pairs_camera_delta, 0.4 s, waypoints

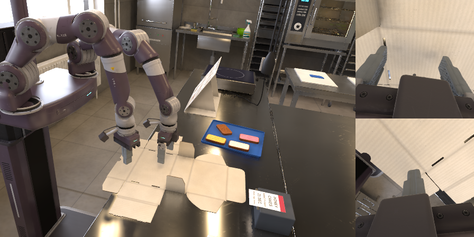R -191 158 1013, -5 89 46, 75 33 -57, 0. L -51 147 1123, -9 87 49, -33 43 -84, 94. Base. Camera 691, 9 -89 -46

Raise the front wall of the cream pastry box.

R: position x=-81 y=-8 z=+66 rotation rx=+2.6 ry=-18.7 rz=-25.1 | L: position x=-8 y=+30 z=+5 rotation rx=-0.3 ry=+1.1 rz=+0.6 | base forward=+0 left=+0 turn_left=+0.0
